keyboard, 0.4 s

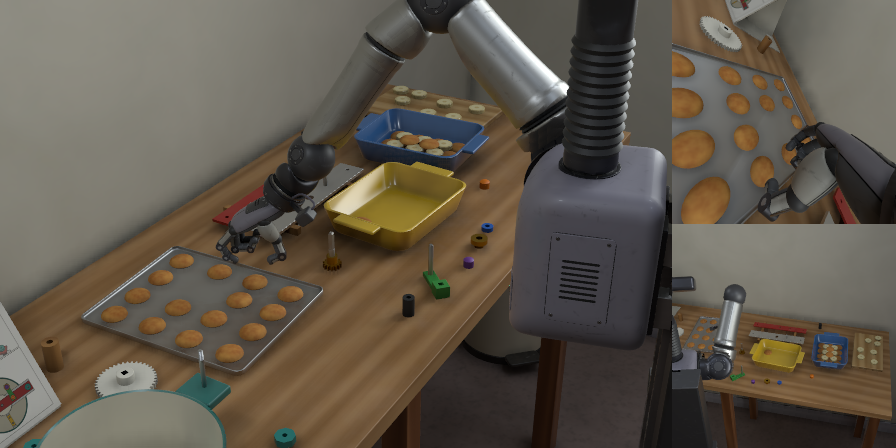R -151 780 1257, 0 100 0, -100 0 7, 28, tips 13 11 91, 13 67 92, 6 36 62, -8 34 55. Base. Camera 822, -1 49 87, 100 3 0

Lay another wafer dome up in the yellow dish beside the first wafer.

> a1 f28 w1 e3 z5
